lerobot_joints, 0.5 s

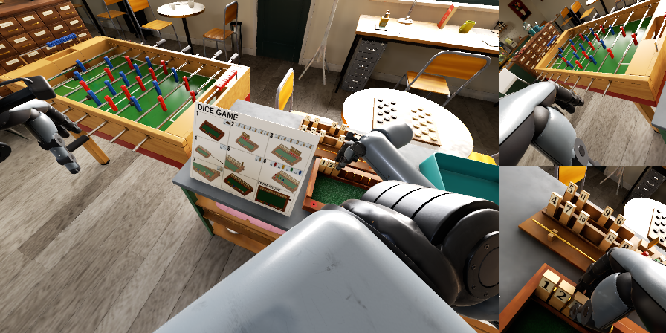R joints -48 36 35 127 46 -72 46, 258 -553 75, -2 32 -95, 58 -77 -27, 12, tips 17 31 124, 25 60 124, 6 58 125, -14 43 56. L joints 60 65 -39 134 61 -97 72, 516 123 354, 0 0 -100, -100 0 0, 96, tips 17 13 122, 29 -106 123, 6 -107 125, -18 -107 121. Torso joints 719. Base. Head -34 54. Camera 111 -41 624, 49 -33 -81, -56 -83 0
{"right_j1.pos": -47.7, "right_j2.pos": 36.5, "right_j3.pos": 34.6, "right_j4.pos": 127.0, "right_j5.pos": 46.3, "right_j6.pos": -71.8, "right_j7.pos": 45.6, "right_grip.pos": 12, "right_thumb_x.pos": 17.4, "right_thumb_y.pos": 30.9, "right_thumb_z.pos": 123.5, "right_index_x.pos": 24.7, "right_index_y.pos": 59.9, "right_index_z.pos": 124.3, "right_middle_x.pos": 5.6, "right_middle_y.pos": 58.4, "right_middle_z.pos": 125.2, "right_ring_x.pos": -13.6, "right_ring_y.pos": 42.7, "right_ring_z.pos": 55.9, "left_j1.pos": 60.3, "left_j2.pos": 64.9, "left_j3.pos": -39.0, "left_j4.pos": 133.9, "left_j5.pos": 61.4, "left_j6.pos": -97.5, "left_j7.pos": 72.3, "left_grip.pos": 100, "left_thumb_x.pos": 16.9, "left_thumb_y.pos": 12.7, "left_thumb_z.pos": 122.0, "left_index_x.pos": 29.1, "left_index_y.pos": -106.0, "left_index_z.pos": 123.5, "left_middle_x.pos": 5.6, "left_middle_y.pos": -106.9, "left_middle_z.pos": 124.6, "left_ring_x.pos": -18.0, "left_ring_y.pos": -107.0, "left_ring_z.pos": 121.0, "t1.pos": 718.8, "forward.pos": 0.0, "left.pos": 0.0, "turn_left.pos": 0.0, "pan.pos": -34.0, "tilt.pos": 54.0}

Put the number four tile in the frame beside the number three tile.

{"right_j1.pos": -45.1, "right_j2.pos": 40.0, "right_j3.pos": 37.9, "right_j4.pos": 125.5, "right_j5.pos": 50.1, "right_j6.pos": -75.3, "right_j7.pos": 46.5, "right_grip.pos": 36, "right_thumb_x.pos": 17.4, "right_thumb_y.pos": 20.7, "right_thumb_z.pos": 123.6, "right_index_x.pos": 25.8, "right_index_y.pos": 71.5, "right_index_z.pos": 124.2, "right_middle_x.pos": 5.6, "right_middle_y.pos": 72.0, "right_middle_z.pos": 124.2, "right_ring_x.pos": -13.5, "right_ring_y.pos": 40.5, "right_ring_z.pos": 63.2, "left_j1.pos": 60.3, "left_j2.pos": 64.8, "left_j3.pos": -39.1, "left_j4.pos": 133.8, "left_j5.pos": 61.3, "left_j6.pos": -97.5, "left_j7.pos": 72.3, "left_grip.pos": 100, "left_thumb_x.pos": 16.9, "left_thumb_y.pos": 12.7, "left_thumb_z.pos": 122.0, "left_index_x.pos": 29.1, "left_index_y.pos": -106.0, "left_index_z.pos": 123.5, "left_middle_x.pos": 5.6, "left_middle_y.pos": -106.9, "left_middle_z.pos": 124.6, "left_ring_x.pos": -18.0, "left_ring_y.pos": -107.0, "left_ring_z.pos": 121.0, "t1.pos": 718.8, "forward.pos": 0.0, "left.pos": 0.0, "turn_left.pos": 0.0, "pan.pos": -34.0, "tilt.pos": 54.0}
